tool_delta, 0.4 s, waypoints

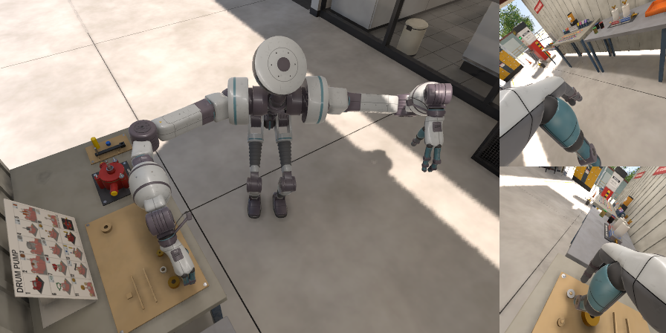R -234 1167 483, 1 100 -3, 47 -3 -88, 17, tips 21 32 153, 23 84 155, 9 54 93. L 706 971 909, 0 100 0, -2 0 100, 119, tips 21 14 152, 30 -130 154, 6 -130 154. Base. Camera 1230, 0 75 66, 100 0 0

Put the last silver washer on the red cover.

R508498542500500500501t500500500i500500500m500501499 L500500500 B500500500
